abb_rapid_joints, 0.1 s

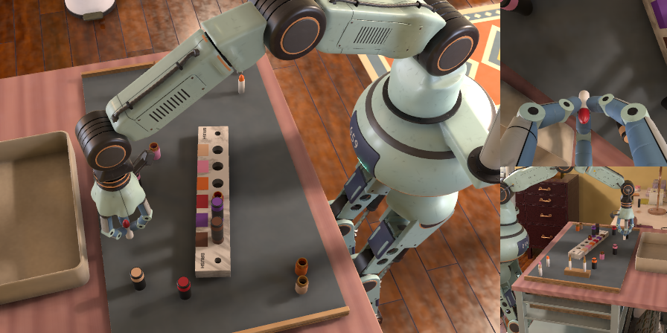R joints -11 55 59 -1 62 -92, 644 127 79, 0 1 -100, -22 98 1, 8, tips 0 -11 146, 10 6 145, -11 6 146. Torso joints 317. Base. Camera 596 783 1073, -18 -58 -79, -96 27 2
MoveAbsJ [-10.9,55.2,59.0,-0.6,61.5,-91.6], vmax, fine, tool0;
g_MoveTo 8.2;
Set_thumb [0.0,-11.4,145.6];
Set_index [10.4,6.2,145.4];
Set_middle [-11.2,6.4,145.6];
Set_torso [317.2];
Set_base [0.0,0.0,0.0];

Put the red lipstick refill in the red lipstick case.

MoveAbsJ [-10.8,46.3,72.2,-0.4,57.4,-84.9], vmax, fine, tool0;
g_MoveTo 23.9;
Set_thumb [0.0,13.5,128.9];
Set_index [-20.4,-11.7,118.6];
Set_middle [20.5,-11.7,118.7];
Set_base [-0.1,0.0,0.0];
